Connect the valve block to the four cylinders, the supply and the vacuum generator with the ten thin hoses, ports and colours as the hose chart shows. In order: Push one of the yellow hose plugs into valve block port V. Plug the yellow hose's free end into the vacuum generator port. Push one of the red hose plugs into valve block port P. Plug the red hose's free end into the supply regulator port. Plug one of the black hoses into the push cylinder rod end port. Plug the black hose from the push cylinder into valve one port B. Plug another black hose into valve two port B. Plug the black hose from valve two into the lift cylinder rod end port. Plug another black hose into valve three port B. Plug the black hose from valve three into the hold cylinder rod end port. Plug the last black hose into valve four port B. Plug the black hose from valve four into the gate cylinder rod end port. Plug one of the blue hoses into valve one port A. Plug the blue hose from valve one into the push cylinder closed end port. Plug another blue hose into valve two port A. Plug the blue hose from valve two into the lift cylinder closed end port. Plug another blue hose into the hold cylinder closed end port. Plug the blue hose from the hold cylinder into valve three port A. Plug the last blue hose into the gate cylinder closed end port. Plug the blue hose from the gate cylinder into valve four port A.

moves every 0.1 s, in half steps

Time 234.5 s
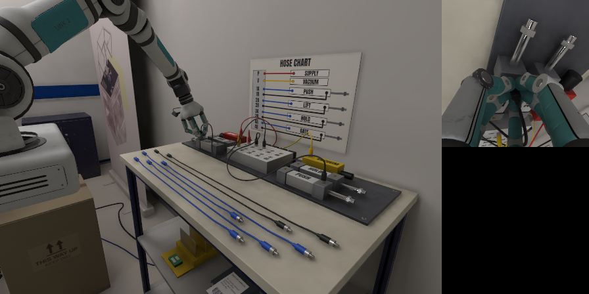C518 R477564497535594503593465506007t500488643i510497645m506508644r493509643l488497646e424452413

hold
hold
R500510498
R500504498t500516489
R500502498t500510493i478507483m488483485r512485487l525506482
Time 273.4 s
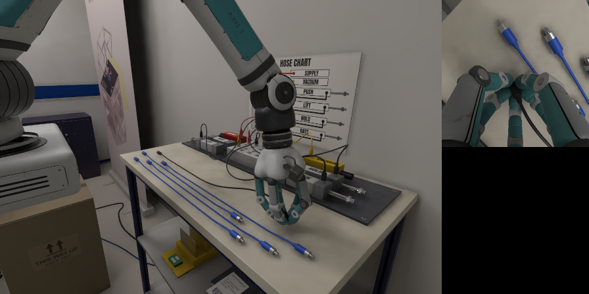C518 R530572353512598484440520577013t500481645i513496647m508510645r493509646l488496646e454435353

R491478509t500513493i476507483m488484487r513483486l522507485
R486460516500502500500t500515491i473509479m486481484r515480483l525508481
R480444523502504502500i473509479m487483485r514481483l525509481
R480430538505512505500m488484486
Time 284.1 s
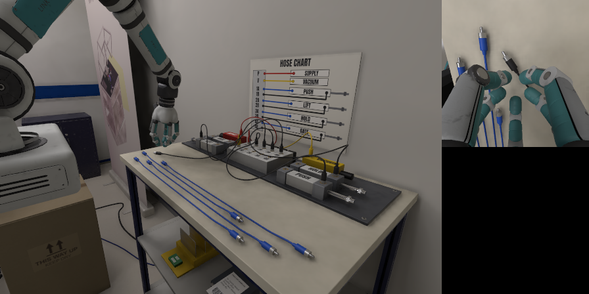C518 R439566475481598506593520469027t500478647i521494647m512517646r488518646l480493647e421437399

hold
hold
R488504502
R477514509500502500500
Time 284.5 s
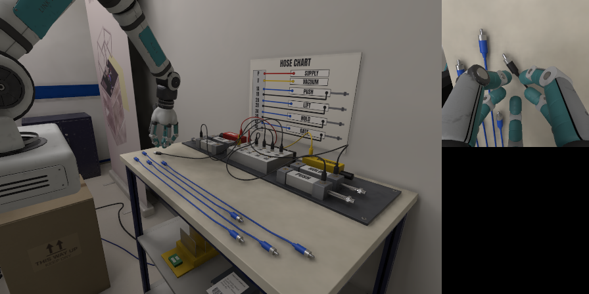C518 R438567475481598507593520468027t500478647i521494647m512517646r488518646l480493647e421438400

R476524511
R483528508502502500500
R490528503
R496522497500502500500
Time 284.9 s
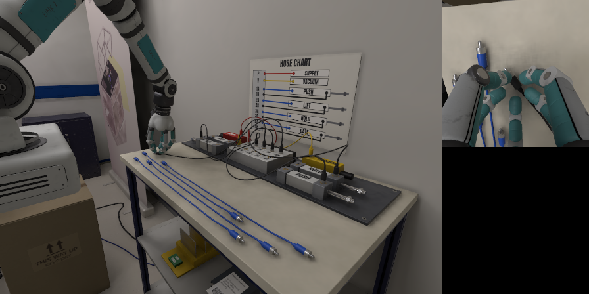C518 R434574477481598507592520467027t500478647i521494647m512517646r488518646l480493647e420441404

R498516498
R498510498
R500504498
R501502496
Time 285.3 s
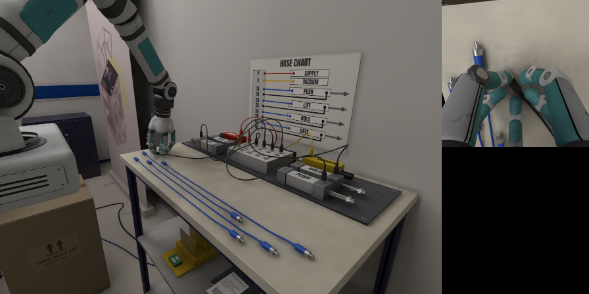C518 R434575477481598507592520467027t500479646i521494647m512517646r488518646l480493647e421442405

R496502497
R494502499
R492502499
R492502499t500500501i498500500m500499500r500499500l502501500
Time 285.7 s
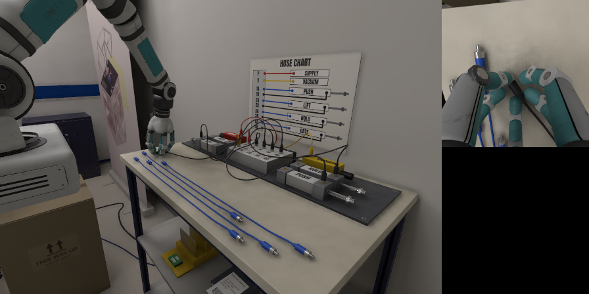C518 R433576478481598507592520467026t500480646i521494647m512517646r488518646l480493647e420442405

R492500499t500503501i495501500m498496500r502496500l505502500
Rt500504501i494502500
R496500497t500498500i494502499m497496500r503496500l505502499
Rt500497500i494502500m499500500r500501500l505502500
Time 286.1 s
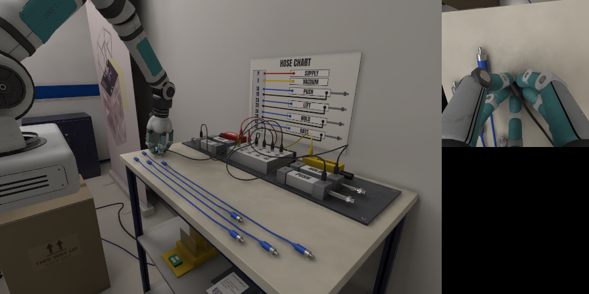C518 R432576478481598507592520466021t500481646i514495647m511514647r489515647l485495646e420442405

R496502497i495502500r500501500l505502500
Ri495502500m500501500l505501500
Rt500501500i497501498m499498499r501498499l503500498
R498496498t500504498i493501495m496494496r504493496l507501495
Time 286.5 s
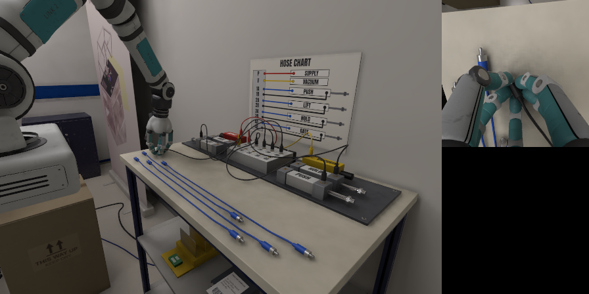C518 R432576478481598507592520466021t500481646i512497647m510514647r489515647l487496647e420442406

R498492498t500505498i492501495m495492496r505492496l508502495
R498486498m496495497r505494497
R499480496t500502499i492502495r504497498l509502495
R499476496i491502495
